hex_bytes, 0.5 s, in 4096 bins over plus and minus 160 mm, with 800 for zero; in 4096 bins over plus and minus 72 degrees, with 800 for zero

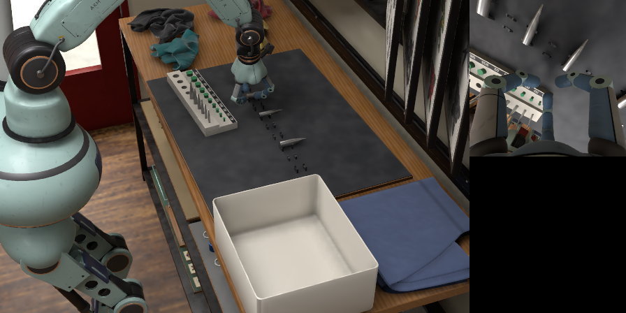R 4 1067 1617, -2 97 24, 35 23 -91, 27, tips 0 -22 133, 18 11 133, -19 11 133. Base. Camera 1151, -2 62 78, 100 3 0

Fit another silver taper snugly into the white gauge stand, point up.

A479009496A175478CCEB800800800800800800800800800800800800
